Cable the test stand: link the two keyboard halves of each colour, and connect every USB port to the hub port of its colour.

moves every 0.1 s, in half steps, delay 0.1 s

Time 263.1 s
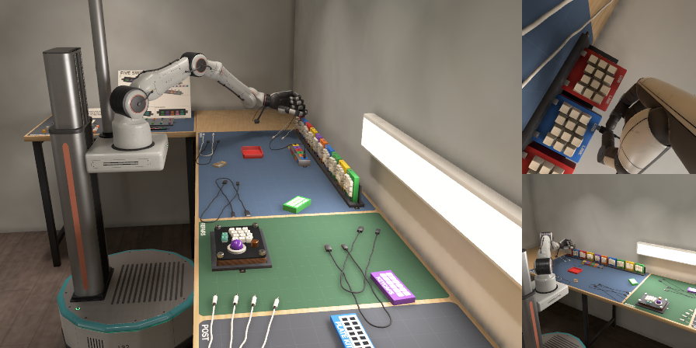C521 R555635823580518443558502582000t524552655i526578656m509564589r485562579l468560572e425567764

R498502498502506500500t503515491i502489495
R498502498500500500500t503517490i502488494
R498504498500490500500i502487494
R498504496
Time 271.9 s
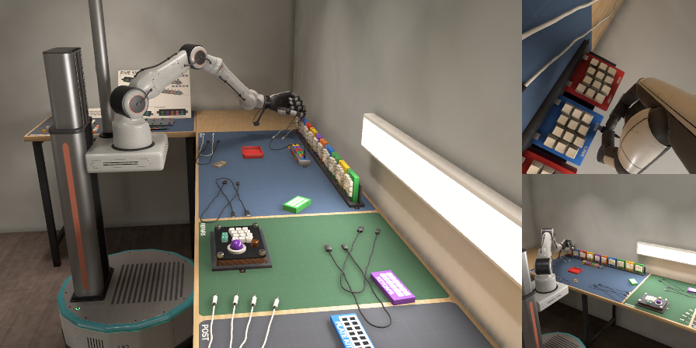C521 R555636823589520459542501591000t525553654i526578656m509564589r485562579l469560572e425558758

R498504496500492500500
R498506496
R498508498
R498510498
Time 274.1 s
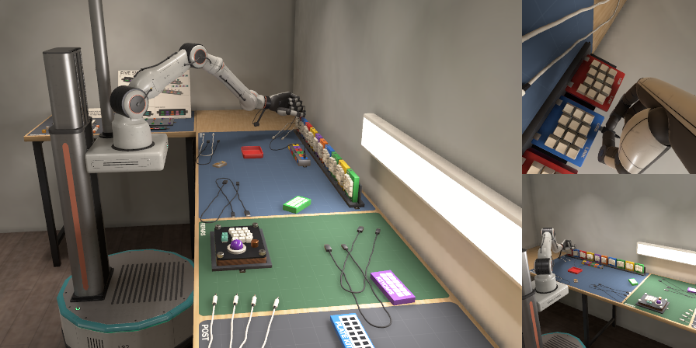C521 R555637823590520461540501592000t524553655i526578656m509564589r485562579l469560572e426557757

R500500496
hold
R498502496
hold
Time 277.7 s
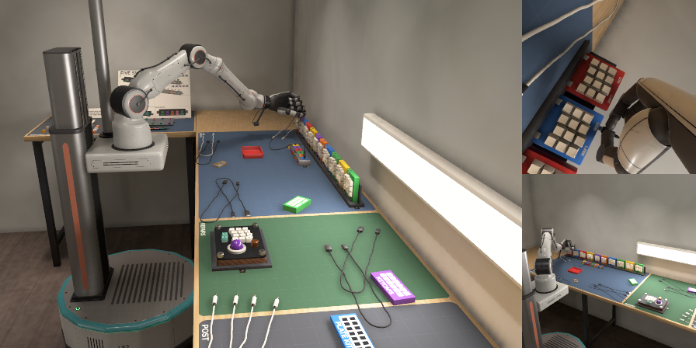C521 R555636823588520458543501590000t526553655i527579656m509564588r485561579l468560572e425558758

hold
hold
hold
hold
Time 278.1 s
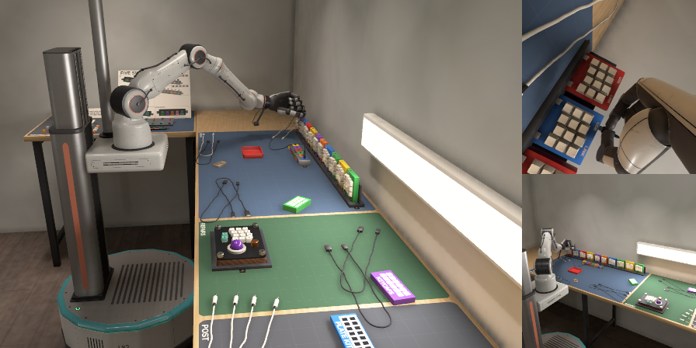C521 R555636823588520458543501590000t526553655i527579657m509564588r485561579l468560572e425558758

R498498496500492500500
R498498496500486500500t501511493i500494497
R498498496500490500500i500493497
R498500498t501513492i501492496
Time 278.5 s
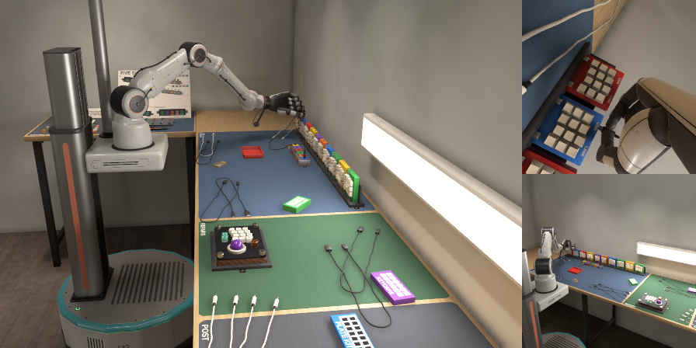C521 R555637823591520463537501593000t526553654i526579656m509564588r485561579l468560572e425556757

R500500498i501493497
R500500498t502511493i501494498
R500500498t502513492i501493497
R502500498t502514491i501491496
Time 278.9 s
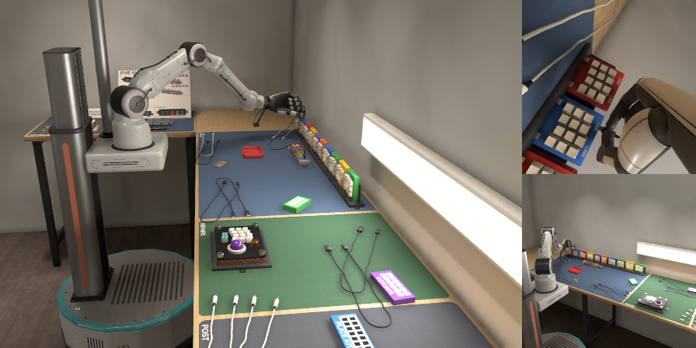C521 R555637823591520464537501593000t526553654i526579656m509564588r485561579l468560572e426556756

R500500498t502516490i502489495
R498502498t502517490i502488495
Rt503519489i503486494
R498504498
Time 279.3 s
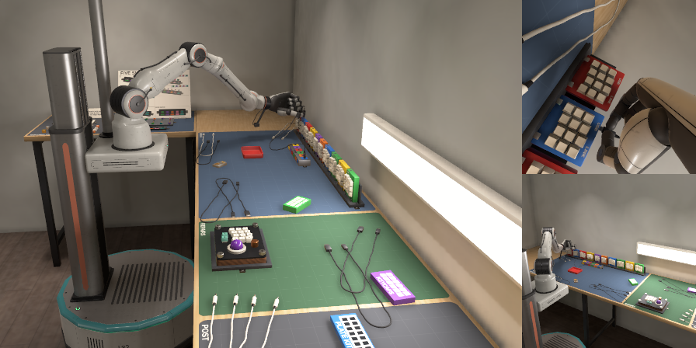C521 R555637823591520464537501593000t526553654i526578656m509564588r485561579l468560572e426556756

Rt503519488
R498506496
R498506496
hold
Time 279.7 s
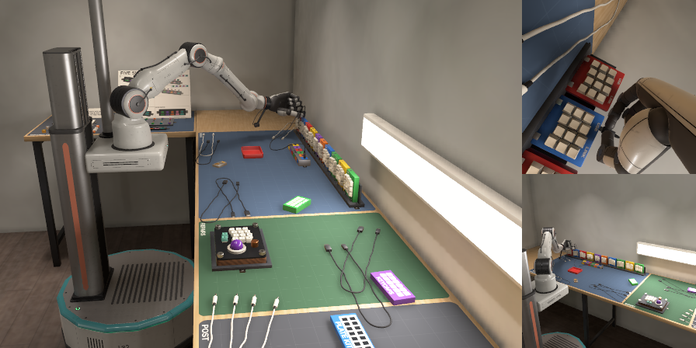C521 R555637823591520464537501593000t526553655i528578656m509564588r485561579l468560572e426556756

hold
R498506496500502500500t503520487i501485492
R498508496t503521487
R498510498500502500500
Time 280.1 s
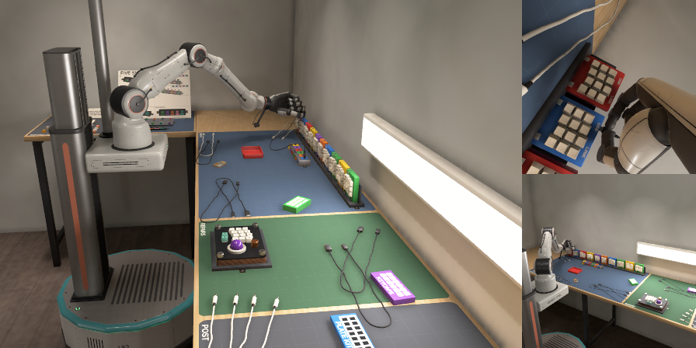C521 R555637823591520463537501593000t525553655i528578656m509564588r485561579l468560572e426556757

R498510498
R498512496
R498514496
hold
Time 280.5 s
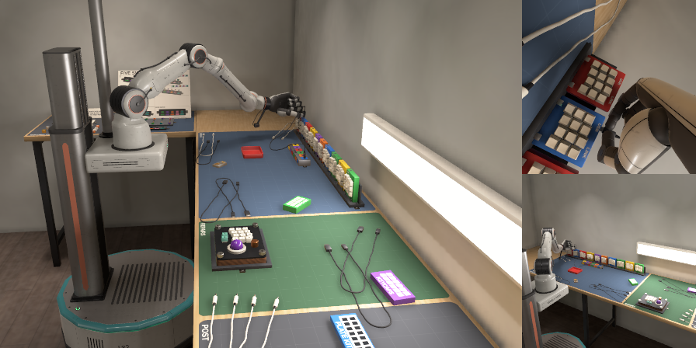C521 R555637823591519463538501592000t525553655i527578656m509564588r485561579l468560572e426557757

hold
hold
R498504496t505520487i501486493
R498496496t505519488i501487494
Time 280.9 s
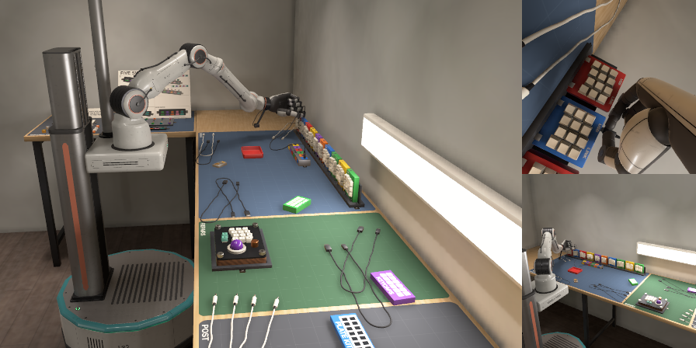C521 R555638823591520463538501592000t524553655i527578656m509564588r485561579l468560572e426557757

R500486496t505518489i502488495
R500478496i502489495
R500480498t505514491i501492497
Rt503509494i500496499m500501499
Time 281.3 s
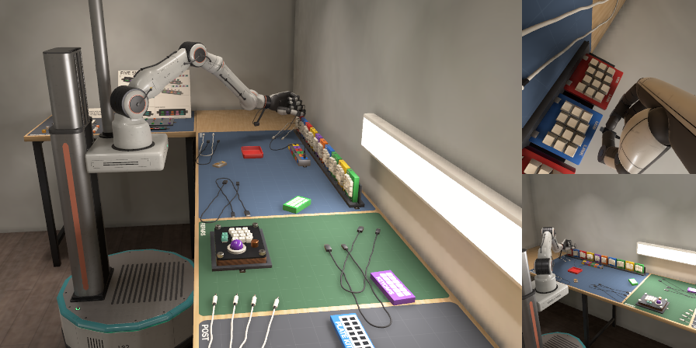C521 R555635823591520463538501592000t524553655i526578656m509564588r485561579l468560572e425556756

R498496498t503508495i501497499
Rm500500501
hold
hold
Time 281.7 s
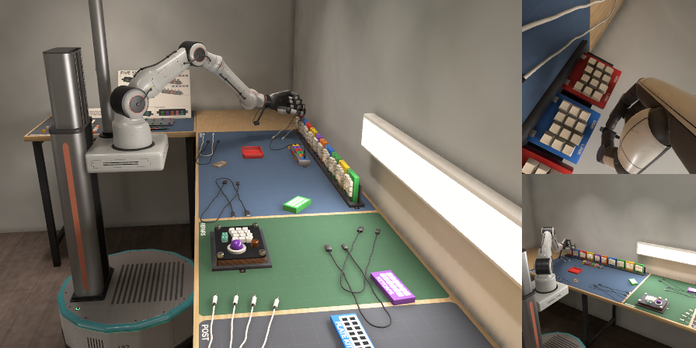C521 R555635823591520462538501592000t526553655i527579656m509564588r485561579l468560572e425555756

R498490498
R496482499502500502500
R489472495505498505500
R483466494509496509500
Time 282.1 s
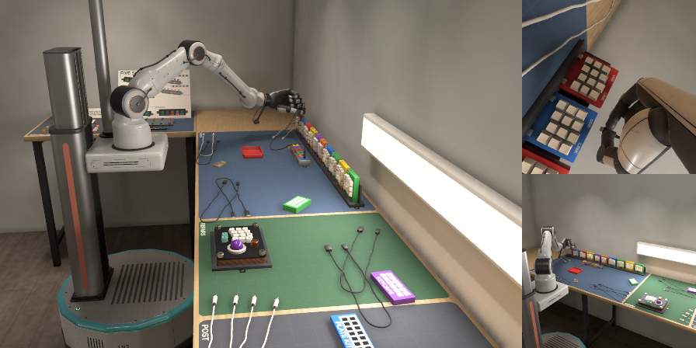C521 R555633823590521463538501593000t526553655i527579656m509564589r485561579l468560572e425554756

R477468491518494516500i500495498
R475474491523494521500
R472478489525494525500
R470482490526494527500t501510494i501494498r500500501
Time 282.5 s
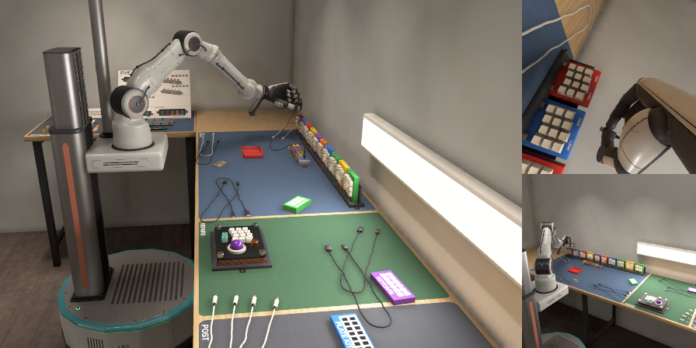C521 R550628822588537471534493594000t526553655i526579656m509564589r485561579l468560572e421544750

R470486490524494529500t501512493i501493497
R470488490524496531500t502513492i502491496
R468490488524498531500t502514492i502490495
R468494488522500532500t502516491i502489495
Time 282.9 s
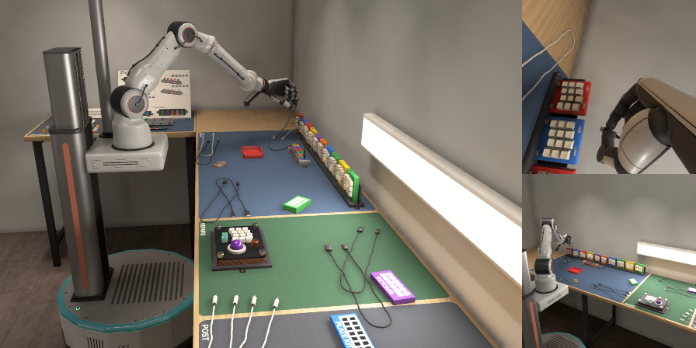C521 R543626821579559483533483593000t526553654i526578656m509564589r485561580l468560572e418534743

R469498490520500532500r500500499
R469498490518502532500i502489495
R468502488516504532500
R469502492516504534500
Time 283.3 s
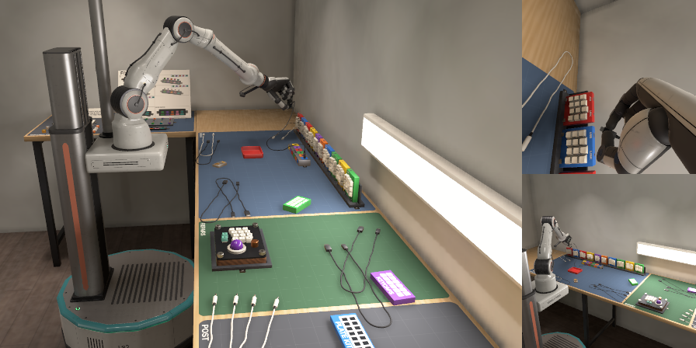C521 R535627820563578492539478590000t526553655i526578656m509564589r485561579l468560572e415529737

R469506490514504533500
R469506490512506531500
R469512490510508533500t502515491
R468514488506510535500
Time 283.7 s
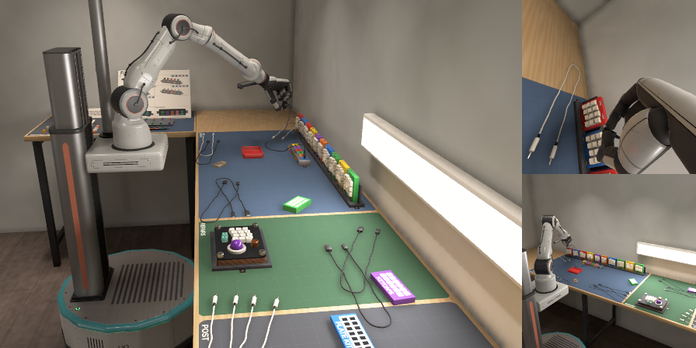C521 R527630819542591499547479586000t526553655i526578656m509564589r485561579l468560572e414527734

R468516488504510536500t502516491
R467516490504512536500t502514492i502490496
R467518492504512534500t502516491i502489495
R467522492502514534500t502514491i501490495
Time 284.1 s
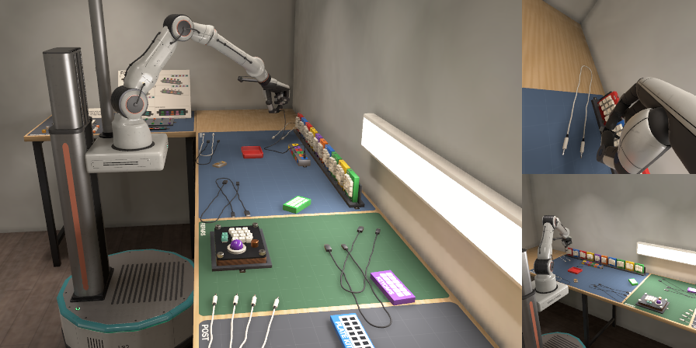C521 R519634817516599499559491580000t526553655i527578656m509564589r485561579l468560572e416527733

R469522492498516532500t502516490i501489494
R469524492496516533500t502515491i502490495
R469526492496516533500
R471528492494518531500t502516490i502489495
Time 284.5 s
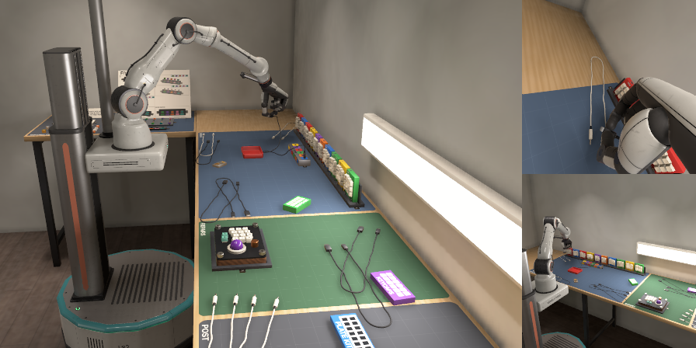C521 R511640815491600498569508572000t526553655i526578656m509564589r485561579l468560572e418530735

R471530492492518529500
R469530494492518529500
R469534494489520528500
R471536494487520526500
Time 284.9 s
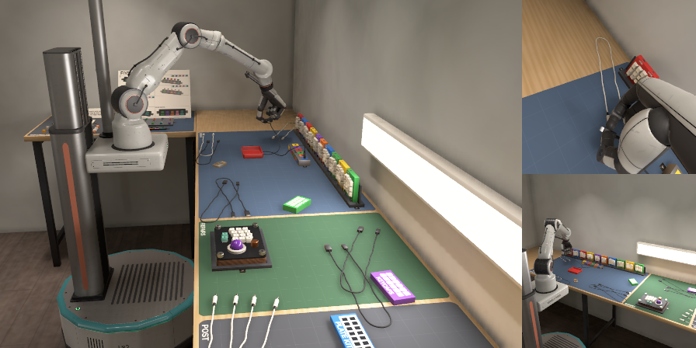C521 R503647813468595495574528561000t526553655i526578656m509564589r485561579l468560572e422535737

R471538494485520526500t502515491i502491496
R473538491485520524500t502516490i502489495
R473542493486516520500
R475542495490508513500
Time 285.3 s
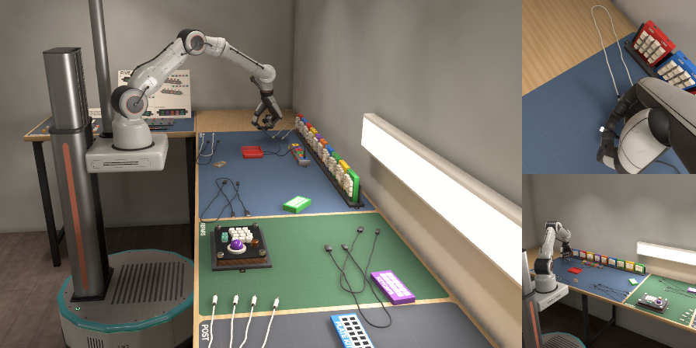C521 R496655812450586492576548544000t526553655i526578656m509564589r485561579l468560572e427542742

R483528496495504507500
R494508497t501513492i501492497
Rt501512493i501494498m500500499
R500498498500498500500t501508495i501497500
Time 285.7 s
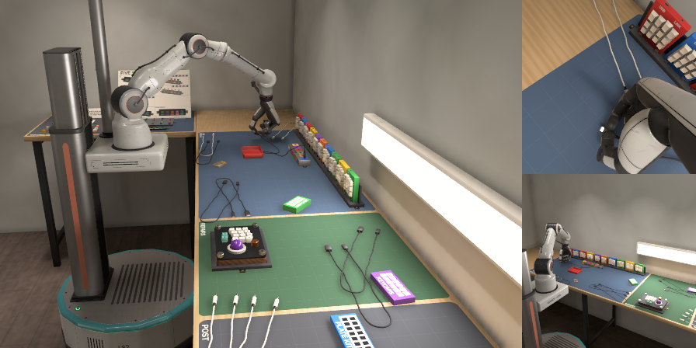C521 R493660811446584490575553540000t526553655i526578656m509564589r485561579l468560572e428546744

hold
hold
R481504528i500496498m500500501
R465510559
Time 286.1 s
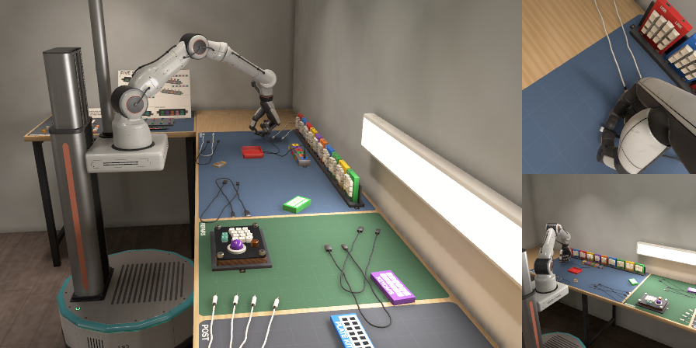C521 R493661812446583490574553541000t525553654i527579657m509564588r485561579l468560572e429546744

R458512570t501509494i500494497
R463508563t501507495i501496498
R471508546t501509495i501494498
R481508528t501508496i501496499
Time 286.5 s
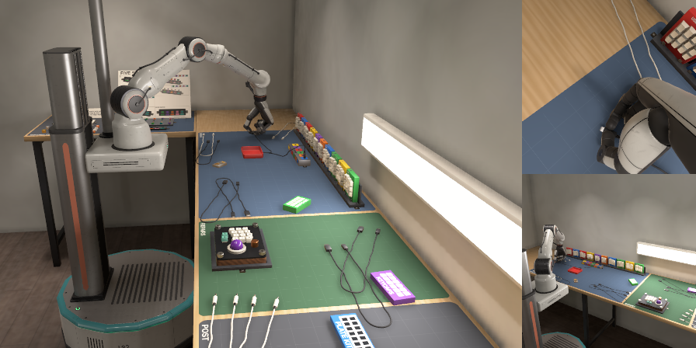C521 R485664826446583489574553541000t525553654i526579656m509564589r485561579l468560572e426550751

R491510511t501508495i501495498
R496508502t501508496i500496499
R496508499t501510494i500496498
Rt501512493i501495498
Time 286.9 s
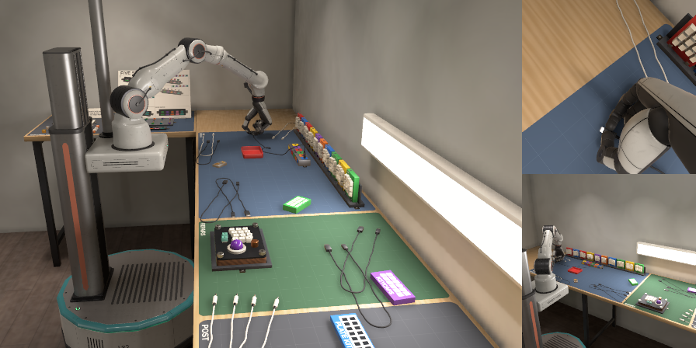C521 R484665829447584490575552541000t525552655i526577656m509564589r485561579l468560572e426551753

Rt501514492i501494497
Rt502515492i502493497
Rt501512494i501494498
Rt500504498i500498499
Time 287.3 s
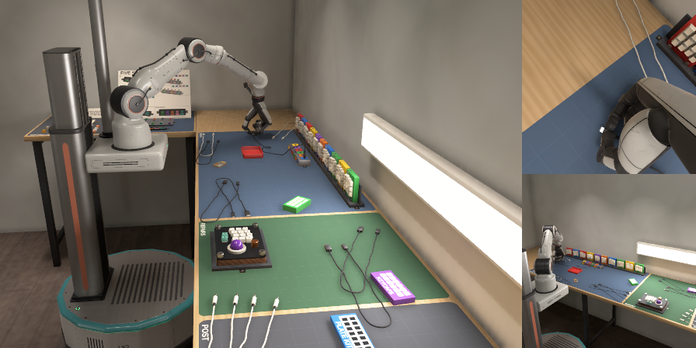C521 R484665829447584491575552541000t526552655i527577655m509564589r485561579l468560572e425551753

Rt500499500i500501500
Rt500499500i500502500
Rt500498499i499503500
Rt500498500i499505501
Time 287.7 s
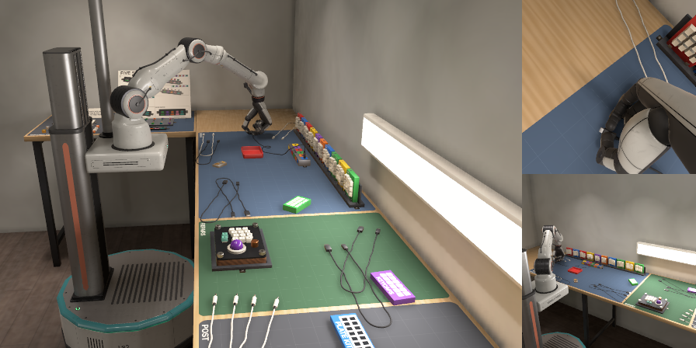C521 R484665829447584491575552541000t525550655i527576654m509564589r485561579l468560572e425551753

Rt500494500i498510502m500499502r500499502l500499502
Rt500494500i498515503m500501505l502496504
Rt499496500i497517504m500500507r500497509l501498505
Ri497517504m500496508r500498506l501498508
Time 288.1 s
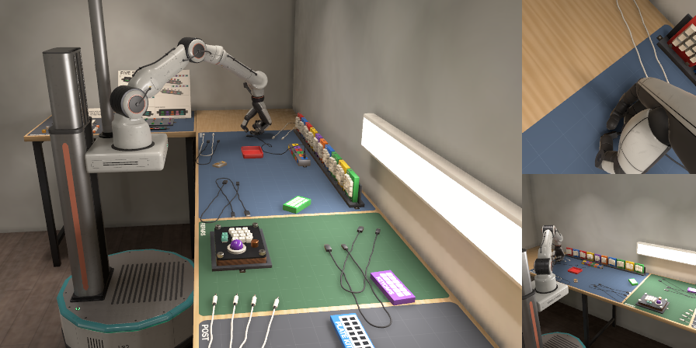C521 R484665829447584491575552541007t525544655i526581653m509564593r486560582l469557574e425551753

Ri497516505m500498509r500496506l501499507
Ri497515505m500499507r500498505l501499505
R499510494i497515505m499502505
R499504494i497515505m499500503r500500503l501500502
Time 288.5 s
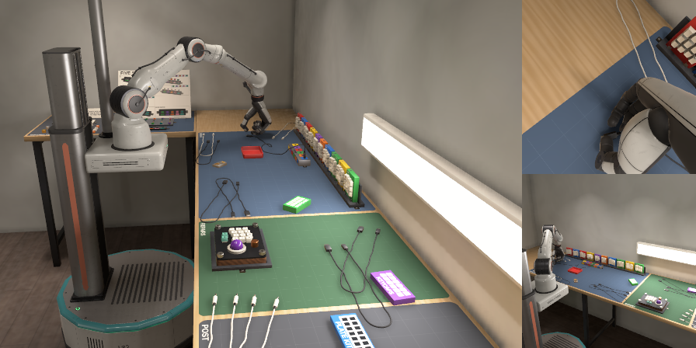C521 R484664830448585491575551541009t524544655i525587655m509561603r486556590l470555582e425550753

R499496494r500501502
R497486494m500500501r500501502
R497480494l500500501
R500482496i500501501
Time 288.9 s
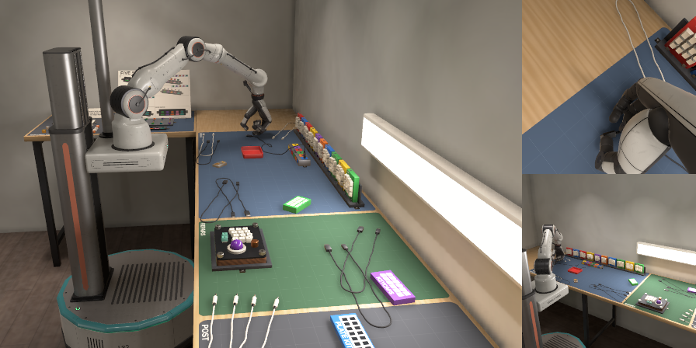C521 R484662829447584490575552541016t524544655i523600659m509562605r486557593l470555584e425550752

Ri501491498
R498496496i502489498
Ri501491498
hold
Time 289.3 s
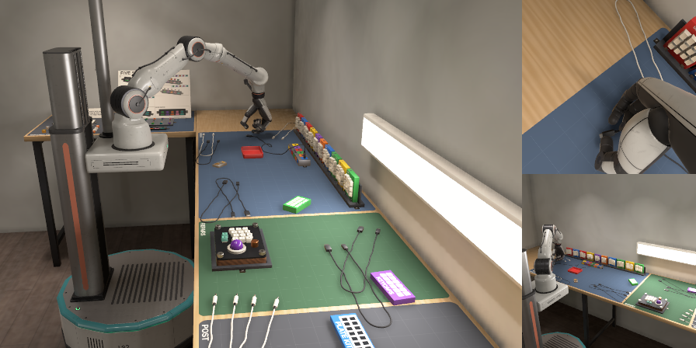C521 R484661829446584490574553541012t524544655i524592658m509562605r486557593l470555585e425549752

Ri500498499
R500496496505492495500
R499496494513480488500
R499496492516474486500
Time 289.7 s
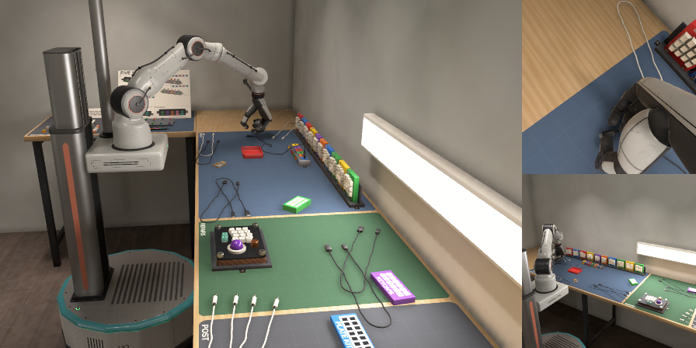C521 R484660829449585490574550546010t524544655i525590657m509562605r486557593l470555585e424548752

R499498492516476486500
R499498492516476486500
R499498492516476486500
R499500492518476486500
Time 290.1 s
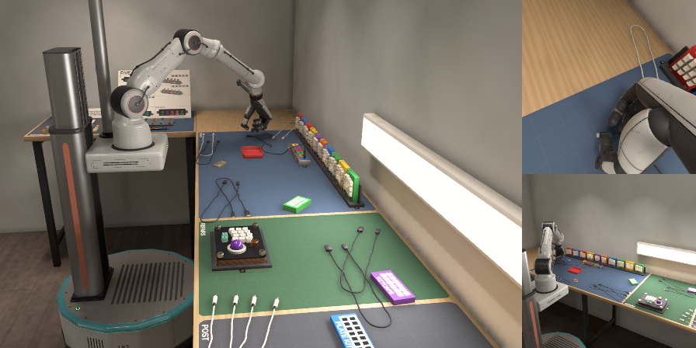C521 R484661828460591491567536565010t524544655i525590657m509562605r486557593l470555585e422542748

R499500492518476486500
R497502492516476486500
R497504494516476486500
R499512492516476486500
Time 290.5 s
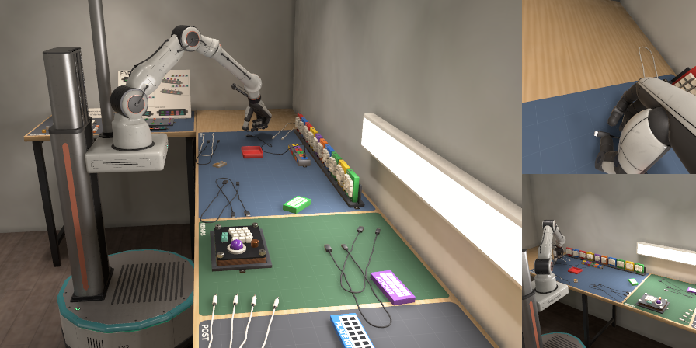C521 R485662827471596496556520581010t524544655i525590657m509562605r486557593l470555585e421538744

R499520492516476486500
R499522494517476488500
R500520496515476488500
R500514496511484493500
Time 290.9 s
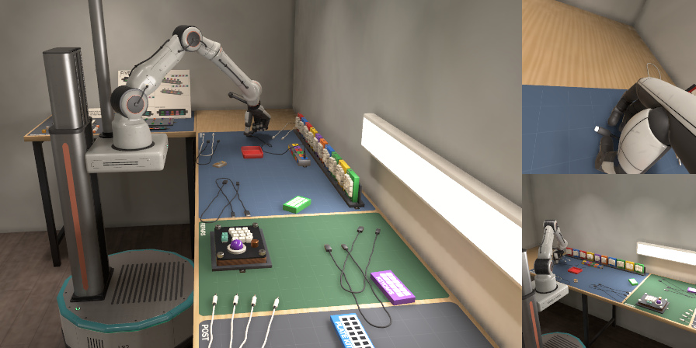C521 R486666827482598503541504591010t524544655i525590657m509562605r486557593l470555585e423538742

R498510498
R498506498
R498502498
hold
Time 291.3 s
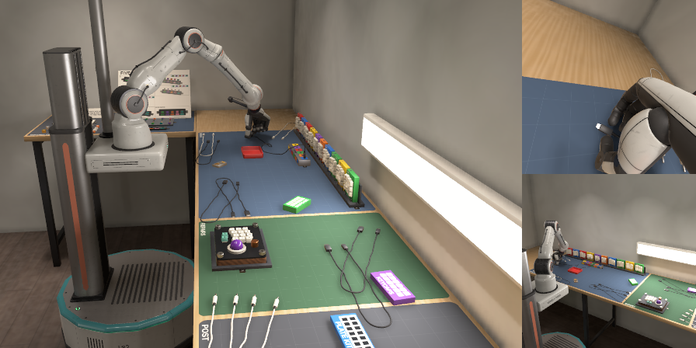C521 R486668827483598506536500593010t524544655i525589657m509562605r486557593l470555585e424540742

hold
Rt500504500i500495500
hold
Ri501495500
R498500498t500503500i501495500
Ri501495500
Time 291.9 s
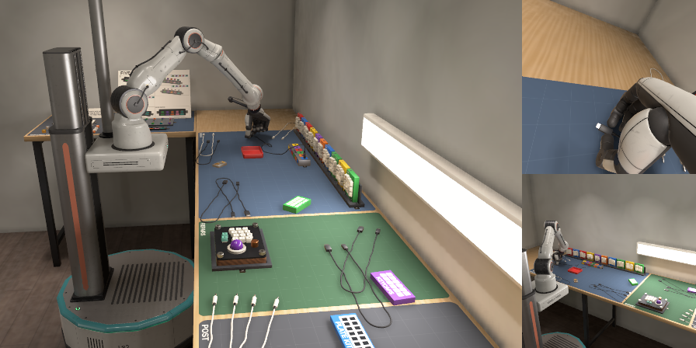C521 R486668827483598506536500593004t524548655i525585657m509562605r486557593l470555585e424540742

Rt500503500i500495500
Rt500503500i500495500
Rt500504500i500495500
Rt500500499i500498499
Rt501502498i501497497m500500497r500501498l501501498
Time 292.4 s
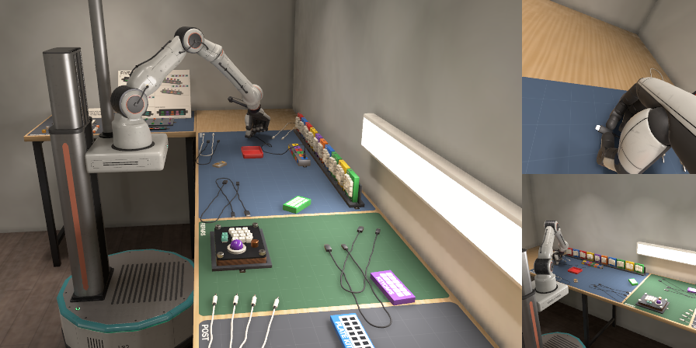C521 R486668827483598506537500593000t524551655i526579657m509562605r486557593l470555585e424540742

Rm500500495r500500496l501500496
Rt501504499i501496499r500500496l501500496
Rt500504499m500500496r500500496l500500496
Rm500500496r500501497l500501497
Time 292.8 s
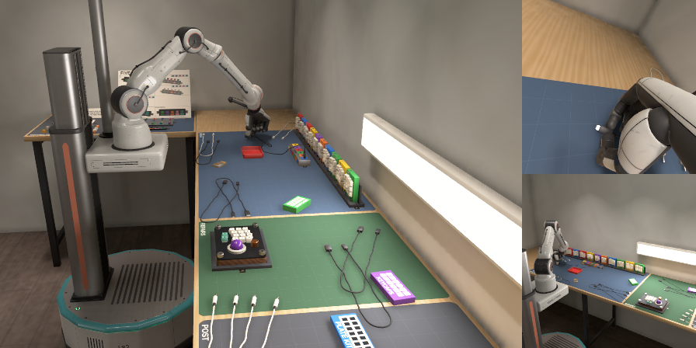C521 R486669827483598506536500593000t525551654i527579656m509562601r486557590l470556581e424540742

Rr500501497
R500496498m500500499r500501499
R500490498m500500501r500501500
R498480498m500500502r500501501l500500501
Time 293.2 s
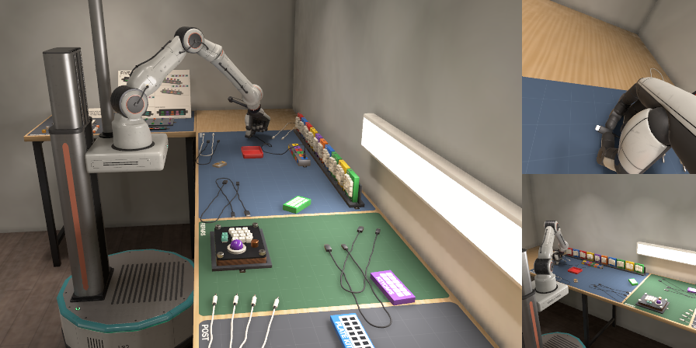C521 R486668827483598506537500593000t524551654i527578657m509562597r486558586l470557578e424540742

R498468498t500505499i500496498
R498468498t501505498i501495498
R498480498t501506498m500501498r499500498l501500498
Rt501507497i501494497m500500496r499501496l501501497
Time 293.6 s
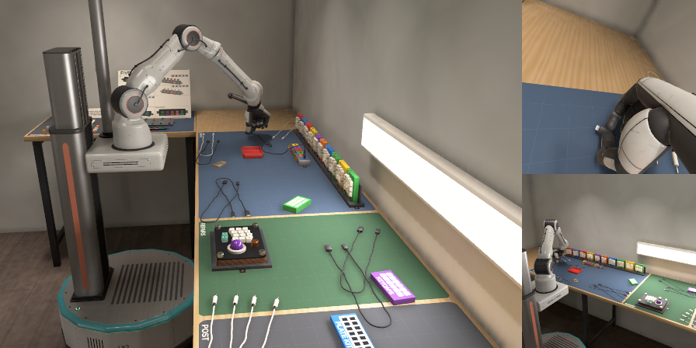C521 R486663827484598506537500593000t524551655i526578657m509562599r486558587l469557579e423537741

Rm500500496l501501497
Rt501508496i500493497m500500496r500501496l500501497
R500490498500500498500t501509496i501494497m500501496r500501496l500501497
R501474496501500496500
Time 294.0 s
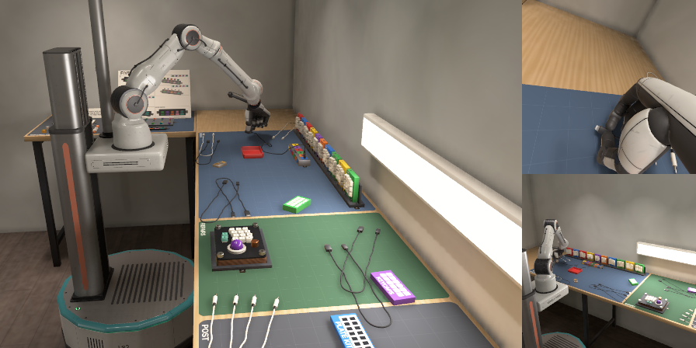C521 R486663827483598506537500593000t524551655i526577656m509562594r486559583l469558576e422537740

R507458495503500488500m500501497r500502498l500501498
R518450496499498478500
R526452497496496468500t502511494i501493497
R532456496494498465500t502512493i501491496
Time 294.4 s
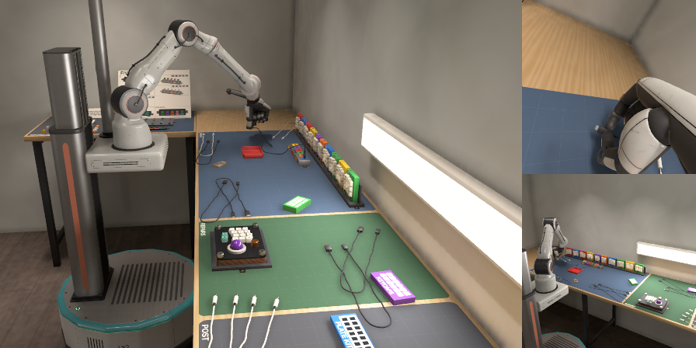C521 R488655826492599507536497593000t524551655i527576656m509564590r486561580l469559573e419532738

R534462496494498465500t502513493
R538464497494498465500t503514493
R540468497492498465500t503514492i502490495
R540468497490500465500t503515492i502489495
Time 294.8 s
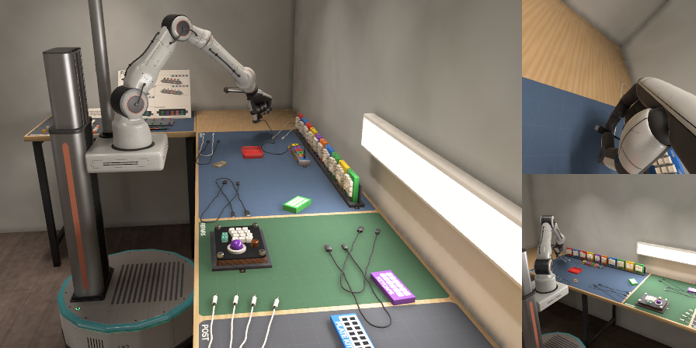C521 R498647826519598502533492594000t524551655i526576656m509564590r486561580l469559573e413527737

R542470495490500465500t503516491
R542472497490500465500i502489494
R544474497490500465500i502488494
R546474498488500465500t503518490
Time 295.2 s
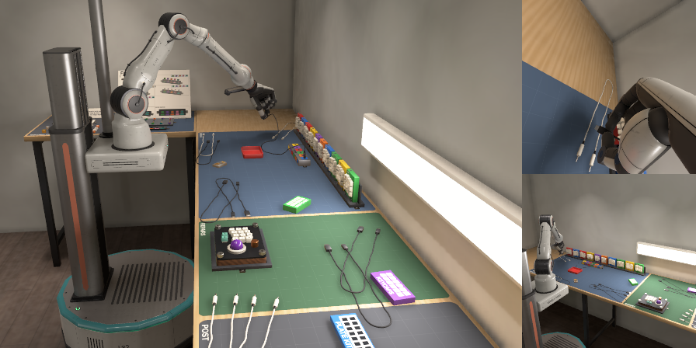C521 R509641825543590495530491595000t524551656i526576656m509564590r486561580l469559573e410526737

R546476496488502465500i502487493
R546476496486504467500
R548478498486504467500
R550482498486504465500
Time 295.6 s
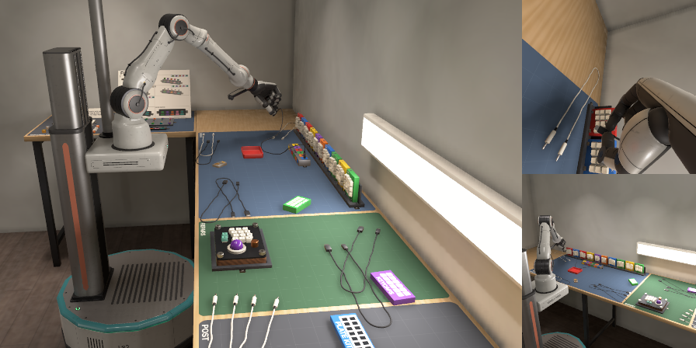C521 R521635824564576487529492595000t524551656i526576656m509564590r486561580l469559573e411527740

R550482498486504465500
R548484498484504468500
R550484500484506466500
R550488500484506468500
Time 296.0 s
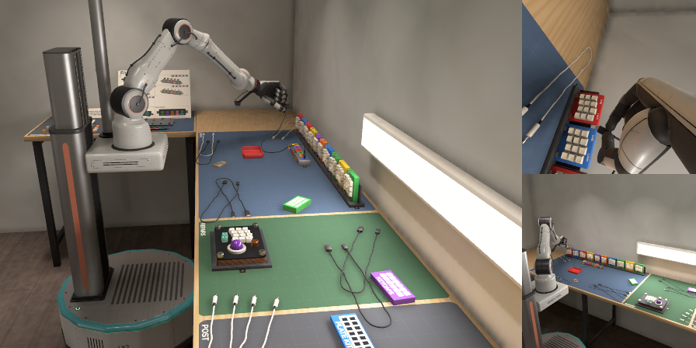C521 R533630824579556477530496595000t524551656i526576656m509564590r486561580l469559573e413532744

R552492500484506468500t504519489i503487494r499500499
R554498497484508468500
R552506500486508471500
R550512500489508477500
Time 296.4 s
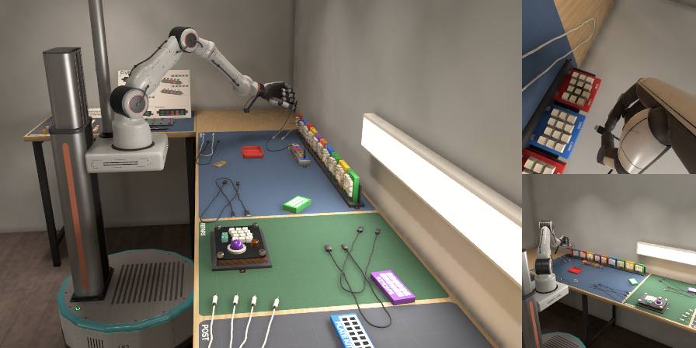C521 R545627823588533467535500594000t525551656i529576656m509564590r485561580l469559572e418542751

R540516499494506485500
R526520499499502492500
R514514498
R506506499t503517489i499489494m500501499
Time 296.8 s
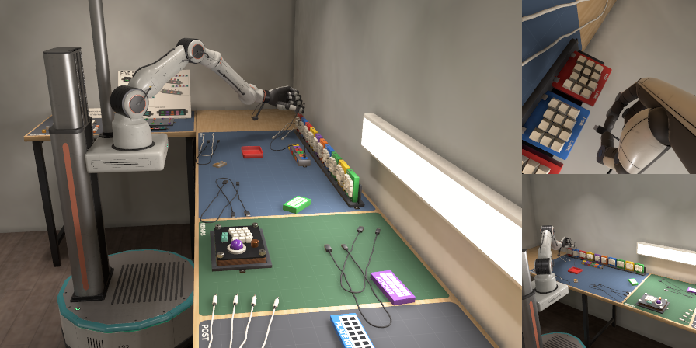C521 R554630823590521461539500592000t525551656i530576656m509564590r485561579l468559572e424552756

Rt502513492i498494497r500501499l500500499
R498500498t502510494i498497499
Rt503511493l501500500
hold
